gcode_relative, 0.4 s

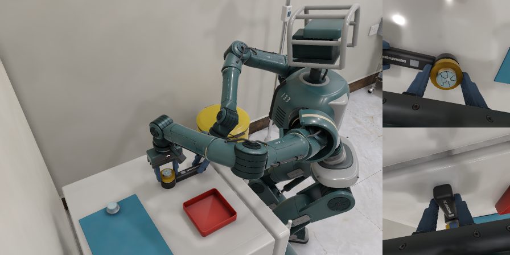R 409 249 24, 45 37 -81, -64 77 0, 30. L 503 326 48, 0 0 -100, 77 64 0, 53. Base. Camera 242 1095 892, 17 -76 -62, -98 -19 -3

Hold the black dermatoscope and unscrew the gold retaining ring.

T1 G91 G1 X0.0 Y0.0 Z0.0 A0.0 B0.0 C0.0 S15.9
T2 G91 G1 X0.0 Y0.0 Z0.0 A0.0 B0.0 C-4.1 S68.2
